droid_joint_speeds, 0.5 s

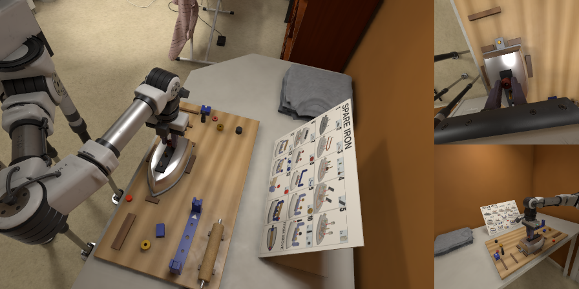R joints 57 93 -81 136 -81 95 -10, 565 62 112, 0 0 -100, 100 -1 0, 21. Torso joints 599. Base. Camera 786 -374 752, -10 59 -80, 96 27 7

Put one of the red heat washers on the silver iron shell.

[0.00, -0.03, -0.08, 0.01, -0.08, -0.04, 0.00, 0.90, 0.000, 0.000, 0.000, 0.000]
